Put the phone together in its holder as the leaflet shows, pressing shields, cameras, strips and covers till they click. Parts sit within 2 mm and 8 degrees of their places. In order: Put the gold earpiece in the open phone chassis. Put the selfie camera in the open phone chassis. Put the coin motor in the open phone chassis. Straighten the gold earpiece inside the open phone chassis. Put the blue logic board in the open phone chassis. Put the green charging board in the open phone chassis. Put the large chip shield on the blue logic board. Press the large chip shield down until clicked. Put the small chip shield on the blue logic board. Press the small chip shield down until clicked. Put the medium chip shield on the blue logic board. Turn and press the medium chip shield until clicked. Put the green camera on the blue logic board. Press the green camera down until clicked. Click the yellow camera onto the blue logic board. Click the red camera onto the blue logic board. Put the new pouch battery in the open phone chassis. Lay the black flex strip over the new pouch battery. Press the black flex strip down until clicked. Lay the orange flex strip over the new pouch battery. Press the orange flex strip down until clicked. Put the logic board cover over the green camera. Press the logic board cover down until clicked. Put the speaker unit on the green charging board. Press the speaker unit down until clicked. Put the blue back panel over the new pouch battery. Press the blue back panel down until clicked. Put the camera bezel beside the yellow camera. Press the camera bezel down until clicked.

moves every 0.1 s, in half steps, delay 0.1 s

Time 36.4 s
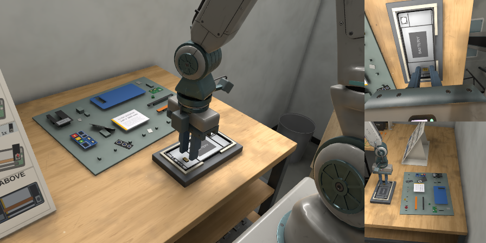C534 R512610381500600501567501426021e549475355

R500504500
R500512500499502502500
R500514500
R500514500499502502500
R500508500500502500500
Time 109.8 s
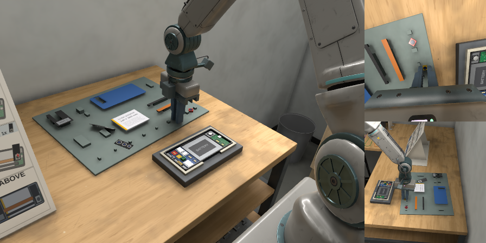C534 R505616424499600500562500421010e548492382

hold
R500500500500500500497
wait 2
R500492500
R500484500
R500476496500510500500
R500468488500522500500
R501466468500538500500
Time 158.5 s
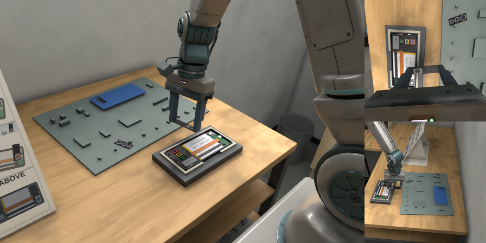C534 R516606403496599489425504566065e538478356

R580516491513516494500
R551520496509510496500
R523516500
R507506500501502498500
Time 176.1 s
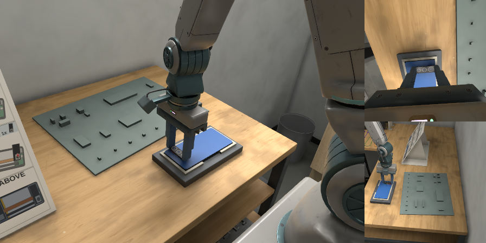C534 R507611383499600500433499575044e531477344

R500502500500500500506
hold
hold
R500496500
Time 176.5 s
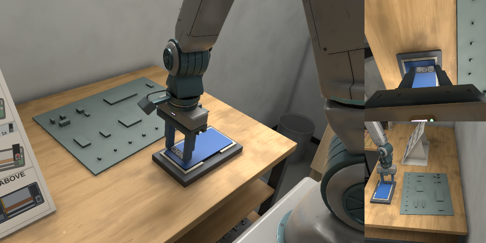C534 R507611383499600500433499575050e531477344

R503490499500500500460
R503492499500500500460
R500496500500500500460
R499500502500500500486
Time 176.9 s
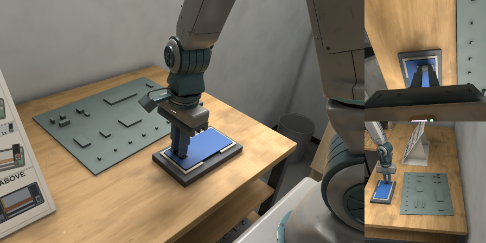C534 R507610383499600500433499575008e532476343

hold
hold
hold
R500510500
R500518500
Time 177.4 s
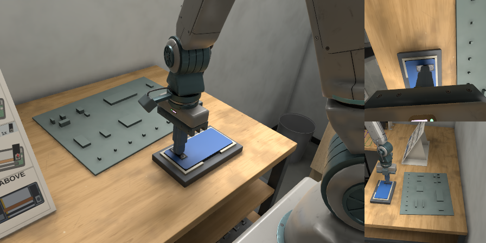C534 R507610383499600500433499575000e531477344

R500520500
R500522500
R500524500
hold
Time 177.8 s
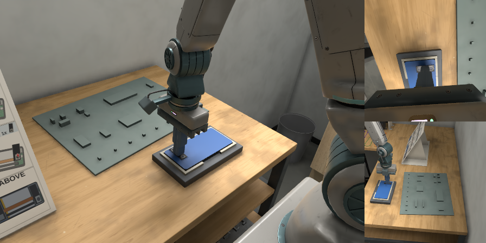C534 R507611383499600501433499575000e531477344

hold
hold
R500508500
R500496500
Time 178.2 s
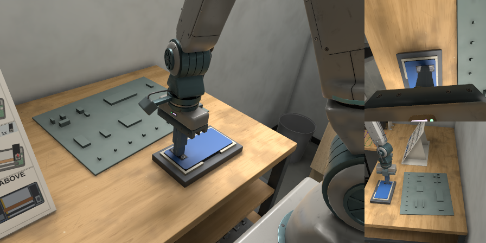C534 R507611383499600500433499575000e531477344

R501482498
R502464497
R512440488
R518424481500500500540
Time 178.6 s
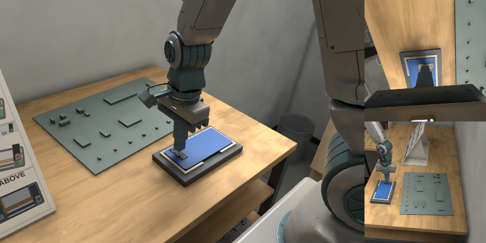C534 R508604382499600500433499574000e537473339

R519428479500500500540
R516446484500500500540
R510470492498500499521
hold
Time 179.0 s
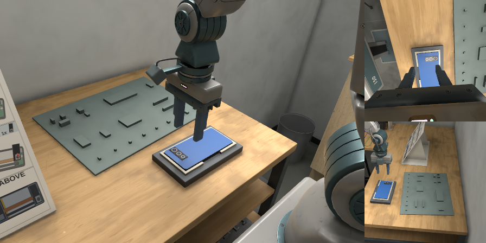C534 R512592379499600500433499574060e550468331

R498498499
hold
R500500500
hold
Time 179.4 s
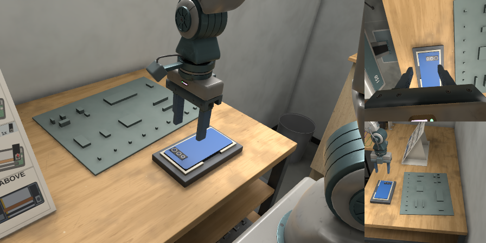C534 R511591379499600500433500575060e550468331

hold
hold
hold
hold
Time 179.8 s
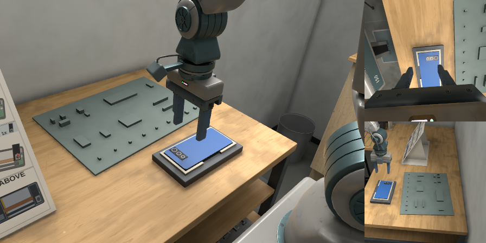C534 R511591379499600500433500575060e550468331

hold
hold
hold
hold
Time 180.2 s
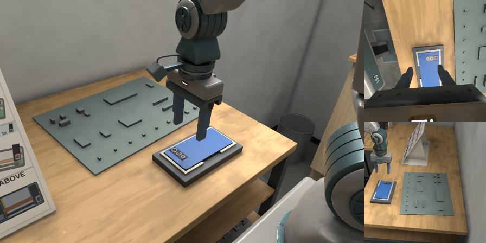C534 R511591379499600500433500575060e549468331

done
